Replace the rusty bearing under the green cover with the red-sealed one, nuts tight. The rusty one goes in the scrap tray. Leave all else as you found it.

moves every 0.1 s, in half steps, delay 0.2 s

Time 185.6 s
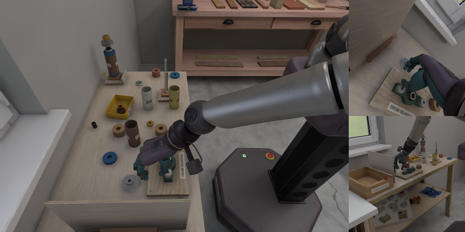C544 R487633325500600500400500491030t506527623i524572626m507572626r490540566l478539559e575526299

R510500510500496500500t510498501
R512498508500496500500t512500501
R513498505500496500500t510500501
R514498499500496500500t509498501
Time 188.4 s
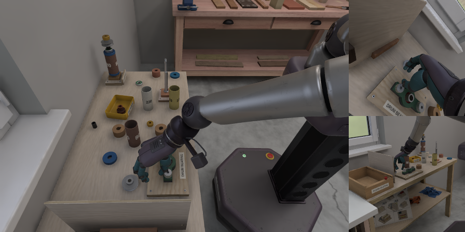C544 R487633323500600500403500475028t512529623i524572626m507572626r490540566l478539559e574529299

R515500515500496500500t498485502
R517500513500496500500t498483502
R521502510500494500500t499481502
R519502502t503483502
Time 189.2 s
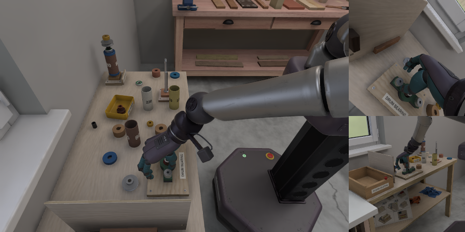C544 R490633325499600500405499470048t512509625i524572626m507572626r490540566l478539559e576531298

R509498492500496500500t504506500
R506498491500496500500t503508500
R503498487500496500500t502509500
R501498485500496500500t502510499
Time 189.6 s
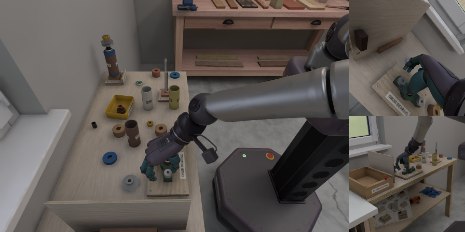C544 R492633324499600500405500468046t516512625i524572626m507572626r490540566l478539559e577531297

R499498484500496500500t502512499
R497498476498496500500t503513499
R500498463498496500500t504515499
R509498465t506517498
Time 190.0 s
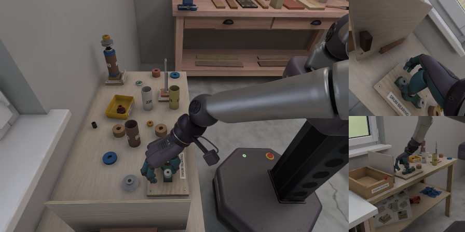C544 R492634323500600501406500466045t512512625i524572626m507572626r490540566l478539559e577531297

R521496485t508520498
R527500523t503510498
R526502548t498497501
R516504548t497493502
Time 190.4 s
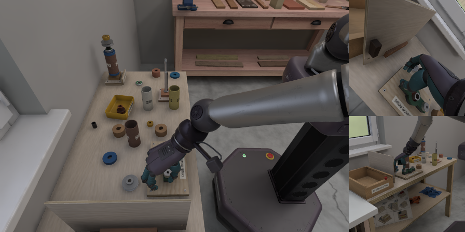C544 R494633319500600500406500465028t518529623i524572626m507572626r490540566l478539559e580530296

R507504535t497493502
hold
Rt499498500
hold
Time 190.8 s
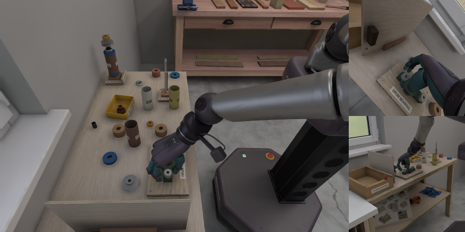C544 R496634325500600500406500465035t515522625i524572626m507572626r490540566l478539559e578531296

R502498502
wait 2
Rt500507500i500494500m500494500
hold
Rt500506500i500494500m500494500
Rt500506500i500494500m500494500
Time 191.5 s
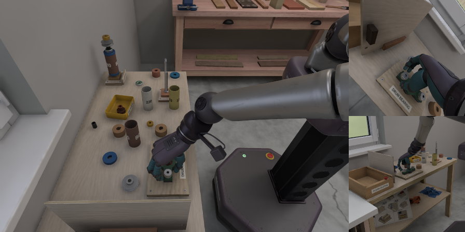C544 R496634325500600500406500465030t515524625i524569626m507569626r490540566l478539559e578531296

Rt500505500i500494500m500494500
Rt500501500i500494500m500494500
Rt500503499i500498499m500498499
Rt502520493i498491496m499491495r500500499l501500499
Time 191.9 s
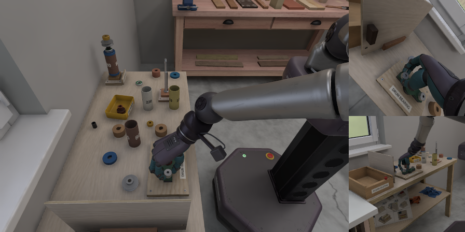C544 R496634325500600500406500465019t515529625i524562626m507563627r490540566l478539559e578531296

Rt504536484i497484493m499483491r500500497l501500497
Rt506545476i496478491m498478488
R502498502500516500500r500500497
R502498500500546500500r500500497l500500498
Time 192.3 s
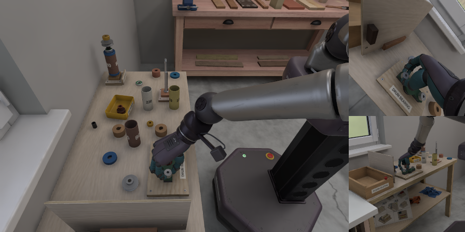C544 R496634325500600500406500465015t516531624i523561625m508562625r490540563l479540557e578531296

R504498499500574500500l500500498
R504500501500596500500r500500497l500501498
R502500502500602500500
R501498504500602502500t512543476i497480491m493476487r500501497l500501498e428382595
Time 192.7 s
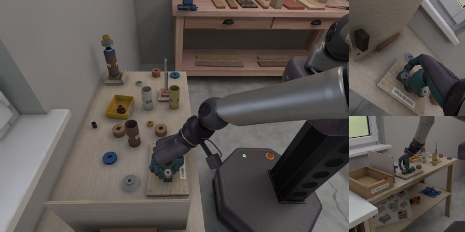C544 R496634325500600500400500496015t510532624i523560625m511563625r490540560l479540555e581525297

R501496506502596502500e416406597
R502496508502590500500t520542477i498483493m493474486r500501498l500501498
R504496509502580498500t524542477i498486494m494473485l500501498
R506496511502570498500t527542477m494471484r499501499
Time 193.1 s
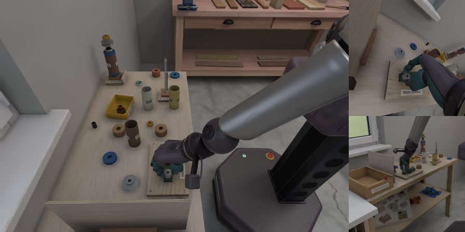C544 R495635324498600499411499546010t500534622i523555623m511564626r490541558l478541553e571510310

R508496510502554498500t529542476i497491495m494470482r499501499
R509496512501536496500t529542476m495470483
hold
Rt529540477m494467481r500501499
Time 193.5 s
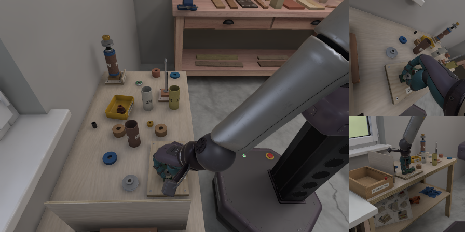C544 R495634324498600499428499570010t500536621i523553623m511568628r490542556l478542551e566509314

hold
R507496515503508495500
hold
hold
hold
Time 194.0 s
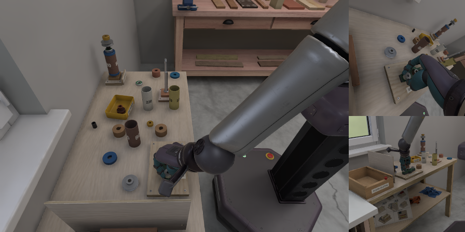C544 R495634323498600499429499571010t500536621i523553623m511569628r490543556l478542551e565508314

Rt521532487i498493497m494473487
Rt509511498i499498499m497491497
R508494517t500499500i500501500m500501500
Rt501497500i500503500m501503500e495500505
R507488515t501495500i500504500m500505500
R507482515t508482502i502518501m498512498r500500503l501498502
R505468515t511484502i502522501m496506497r500499504l500499503
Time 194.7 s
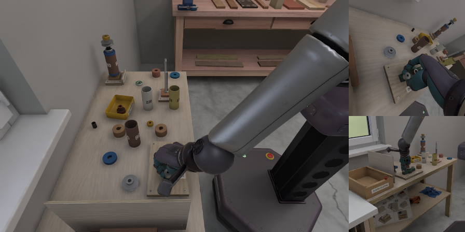C544 R496634323499600499431500572015t499534621i524556623m511572628r490543556l478542551e565508315

R504458507500502500500t511489502i500521500m496500498r500498507l501498506
R502446502499494506500t507497501i498506500r500499504
R502434502497486515500t504500501i498498501m499497500r500501503l500500502
R505426503497478523500t503501501i499495501m499498500r500500502l500500502e576458484
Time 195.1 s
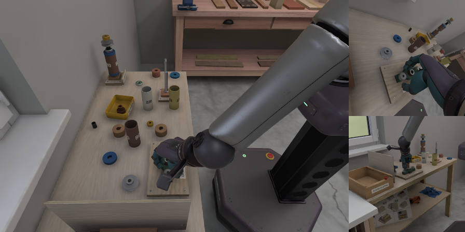C544 R496629325500600500432500573046t511518624i525580624m507578625r490541562l479540556e567504318

R507422503496472528500r500500502e595468467
R507422503494470532500
R507422503494468532500r500499501l500500501
R507428505494470530500r500499501
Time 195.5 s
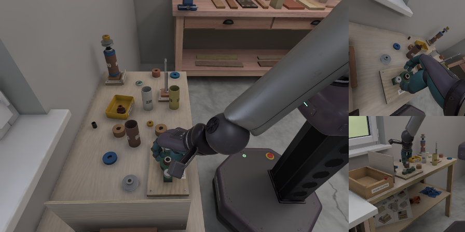C544 R496618325488599498424492565042t514519625i524575625m506575625r490541564l478539558e580498314

R509438504493472526500l501500501
R507462505494478522500r500500501
R506484501495484517500r500500501
R502496500499490513500
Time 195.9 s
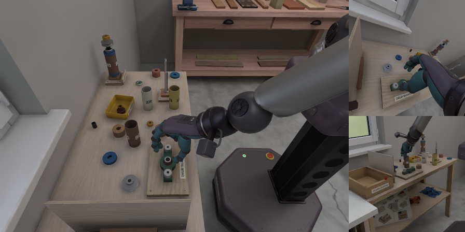C544 R496608326474596491417482552042t515519625i524575625m506575625r490540565l479539559e600506301

hold
R500498500
hold
hold
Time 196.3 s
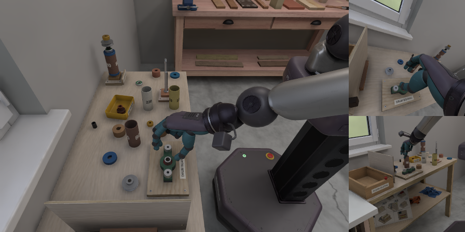C544 R496607325468594489415477547041t515519625i524575625m506575625r490540566l479539559e607519293

hold
hold
hold
hold
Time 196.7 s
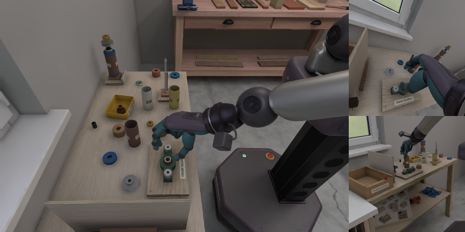C544 R496607325468594489415477547041t515519625i524575625m506575625r490540566l479539559e608519293

hold
hold
hold
hold
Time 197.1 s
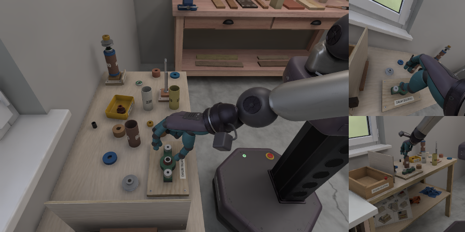C544 R496607325468594489415477547041t515519625i524575625m506575625r490540566l479539559e608519293

done
